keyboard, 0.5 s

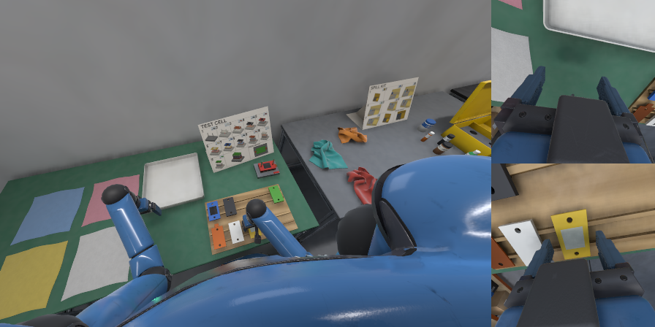R 39 814 214, 0 100 0, 96 0 27, 76. L -450 750 242, 0 100 0, 96 0 29, 94. Base. Head -17 54. Camera 1657, 0 81 58, 100 0 0

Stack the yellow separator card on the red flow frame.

R> f13
